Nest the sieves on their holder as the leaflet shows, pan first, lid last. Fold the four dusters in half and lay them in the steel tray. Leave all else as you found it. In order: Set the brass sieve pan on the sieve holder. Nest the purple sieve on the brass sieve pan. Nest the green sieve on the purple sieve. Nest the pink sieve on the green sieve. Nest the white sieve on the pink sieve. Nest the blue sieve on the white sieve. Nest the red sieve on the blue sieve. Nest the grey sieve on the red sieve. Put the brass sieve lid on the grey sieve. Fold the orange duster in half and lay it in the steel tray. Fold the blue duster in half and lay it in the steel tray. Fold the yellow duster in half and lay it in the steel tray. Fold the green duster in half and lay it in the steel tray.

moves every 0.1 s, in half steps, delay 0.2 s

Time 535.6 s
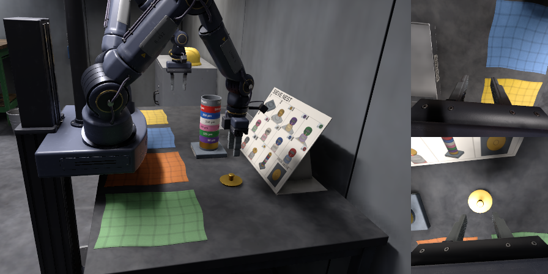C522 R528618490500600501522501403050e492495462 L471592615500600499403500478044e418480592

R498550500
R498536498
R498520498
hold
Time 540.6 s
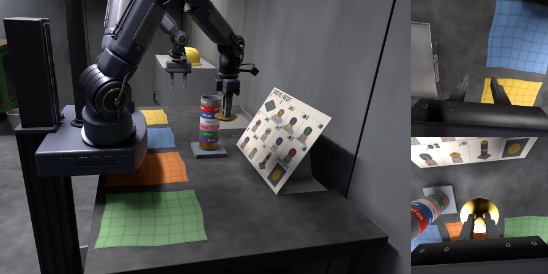C522 R520582513500600500522500403020e474482464 L471592615500600499403500478044e418480592

R476452573
R474468582
R473482588
R474494591
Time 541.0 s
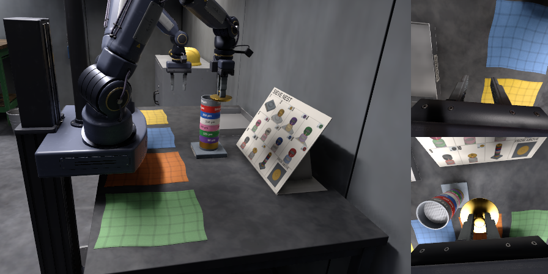C522 R515572528500600500522500403020e471481470 L471592615500600499403500478044e418480592

R475502587
R478508575
R483514562
R490520539e512518529
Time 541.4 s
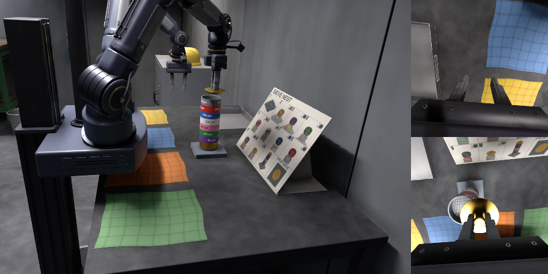C522 R510572546500600500522500403020e472485483 L471592615500600499403500478044e418480592

R491522521
R497514505
hold
hold
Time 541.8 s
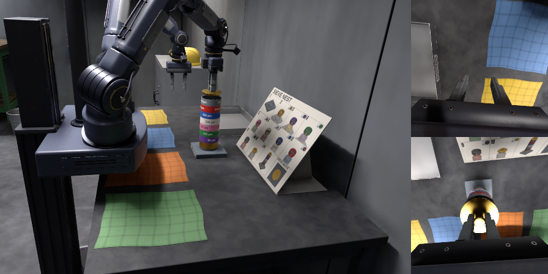C522 R509576552500600500522500403020e474488488 L471592615500600499403500478044e418480592

hold
hold
hold
R499498496
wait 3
R498500498
R497504497
R497508497
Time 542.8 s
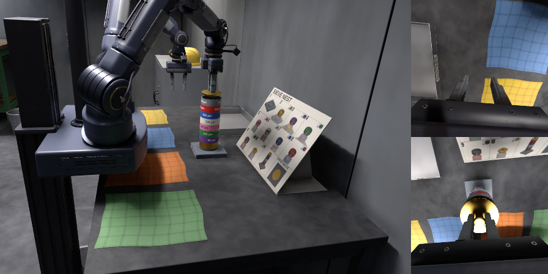C522 R509576552500600500522500403020e474488488 L471592615500600499403500478044e418480592

R498510498
R500508498
R499506496
R499506496
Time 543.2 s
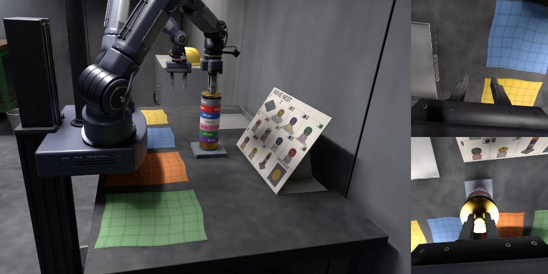C522 R509578552500600500522500403020e474488488 L471592615500600499403500478044e418480592

R498506498
R498506498
R498504498
R498506498
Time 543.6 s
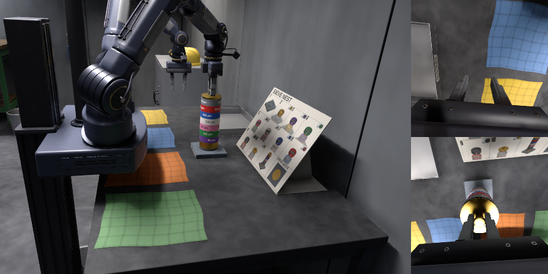C522 R509580552500600500522500403020e475489488 L471592615500600499403500478044e418480592

R498506498
R498506498
R498506498
R498508498
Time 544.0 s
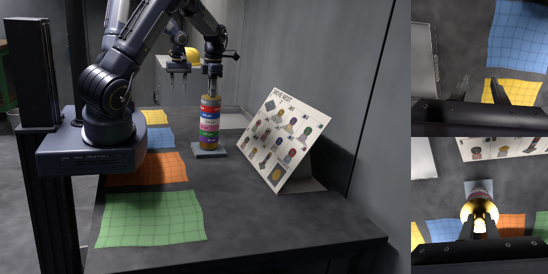C522 R509581552500600500522500403020e475489489 L471592615500600499403500478044e418480592

R498498498
hold
hold
hold
hold
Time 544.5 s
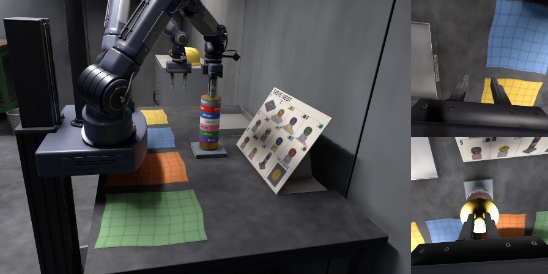C522 R509581552500600500522500403020e475489489 L471592615500600499403500478044e418480593

hold
R498498498500500500529
hold
hold
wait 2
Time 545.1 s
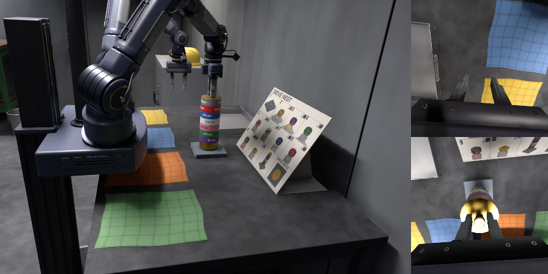C522 R509581552500600500522500403042e475489489 L471592615500600499403500478044e418480592

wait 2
R497490497
R497478497
R498460498
R498446498
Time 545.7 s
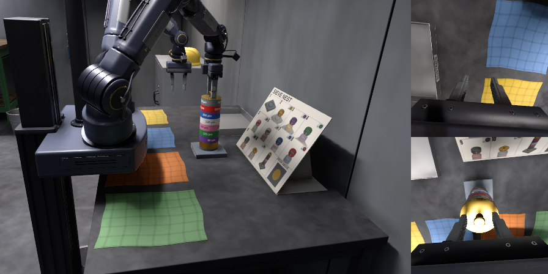C522 R509580552500600500522500403049e474489488 L471592615500600499403500478044e418480592

R498446498
R498458498
R498476498
R498488498
